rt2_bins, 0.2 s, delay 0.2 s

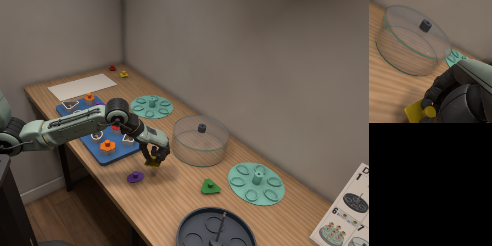R 83 -530 92, 0 -1 -100, 9 -100 1, 11, tips 20 41 149, 31 72 150, 8 71 150, -13 52 68. Base. Camera -680 -408 812, 78 -23 -58, -21 -97 10

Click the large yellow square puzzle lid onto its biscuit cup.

0 160 149 131 127 129 121 255 128 128 128 128 128 128 128 128 128 128 128 128 128 128 128
